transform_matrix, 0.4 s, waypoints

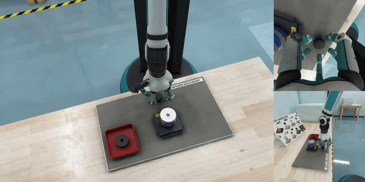R 508 33 53, 0 0 -100, -98 22 0, 59, tips 0 -38 146, 35 -12 147, 22 30 147, -22 31 147, -36 -12 147. Camera 982 79 833, -52 -14 -84, -14 99 -8
matrix: -0.221 -0.975 -0.003 0.508 -0.975 0.221 0.001 0.033 0.000 0.003 -1.000 0.053; gripper: 0.059; thumb: 0.000 -0.038 0.146; index: 0.035 -0.012 0.147; middle: 0.022 0.030 0.147; ring: -0.022 0.031 0.147; little: -0.036 -0.012 0.147

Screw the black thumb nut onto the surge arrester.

matrix: -0.220 -0.975 -0.002 0.509 -0.975 0.220 0.001 0.033 -0.001 0.003 -1.000 0.035; gripper: 0.045; thumb: 0.000 -0.030 0.146; index: 0.028 -0.010 0.147; middle: 0.017 0.024 0.147; ring: -0.018 0.025 0.147; little: -0.028 -0.009 0.147
